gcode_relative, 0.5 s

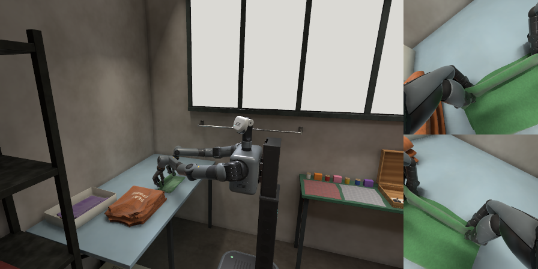R 720 -222 842, -35 24 -91, 94 5 -34, 0, tips 16 37 124, 24 52 125, 6 53 125, -13 49 120. L 712 -35 846, -33 -9 -94, -94 -6 34, 0, tips 16 -43 124, 24 -57 126, 6 -57 124, -13 -52 120. Base. Camera -167 1368 1680, 35 -90 -26, -93 -36 -1

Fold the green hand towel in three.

T1 G91 G1 X10.9 Y0.7 Z0.3 A0.0 B-3.4 C0.3 S0.0
T2 G91 G1 X12.5 Y-0.9 Z-0.9 A0.0 B-3.7 C-0.5 S0.0
